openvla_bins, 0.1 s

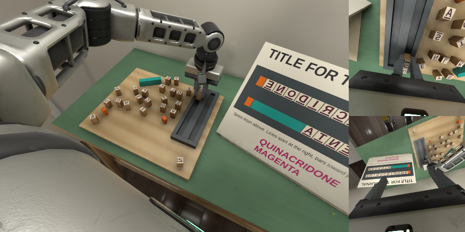R 166 -181 175, 0 60 80, -85 -42 31, 110. L 94 -85 608, 0 59 80, -90 -35 26, 17. Base. Head 32 53. Camera 496, 0 -60 -80

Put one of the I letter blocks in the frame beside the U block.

128 128 128 128 128 128 255 128 128 130 128 128 128 23 128 128 128 128 128
